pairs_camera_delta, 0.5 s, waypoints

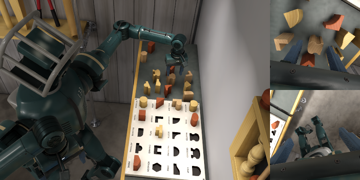R -209 241 802, -1 67 74, -77 46 -43, 110. L 213 -92 1454, -1 68 73, -100 7 -7, 58. Base. Camera 1124, 1 -67 -74

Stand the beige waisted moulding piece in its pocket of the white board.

R: position x=+0 y=+0 z=+0 | L: position x=-8 y=-8 z=+28 rotation rx=+0.3 ry=-0.8 rz=-0.9 | base forward=+0 left=+0 turn_left=+0.0
